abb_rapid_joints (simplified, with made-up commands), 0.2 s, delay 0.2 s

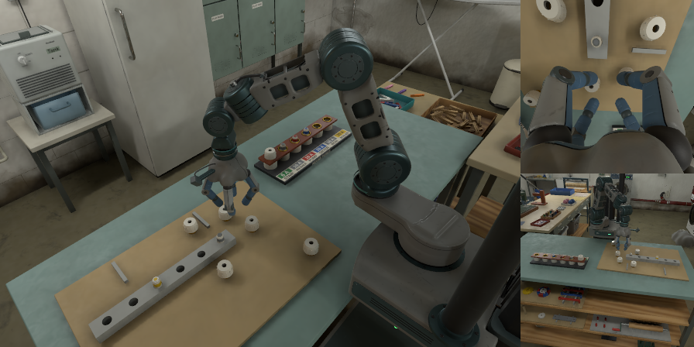R joints 6 -47 17 106 0 57 85, 506 223 123, 0 -1 -100, 71 -71 0, 50, tips 0 -35 157, 34 0 157, 0 35 157, -35 0 157. Torso joints 578. Base. Camera -38 634 771, 56 -53 -64, -72 -69 -4
MoveAbsJ [6.1,-46.8,17.1,105.9,0.3,57.2,85.4], v10, fine, tool0;
g_MoveTo 50.4;
Set_thumb [0.0,-34.6,157.5];
Set_index [34.4,0.0,157.2];
Set_middle [0.0,34.8,157.1];
Set_ring [-34.8,0.0,157.1];
Set_torso [578.4];
Set_base [0.0,0.0,0.0];

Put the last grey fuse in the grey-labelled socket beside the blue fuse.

MoveAbsJ [-1.4,-46.4,22.0,102.1,-0.1,56.0,92.7], v150, fine, tool0;
g_MoveTo 50.1;
Set_thumb [0.0,-34.8,157.5];
Set_index [34.1,0.0,157.2];
Set_middle [0.0,34.4,157.2];
Set_ring [-34.5,0.0,157.2];
Set_base [0.1,0.0,0.0];
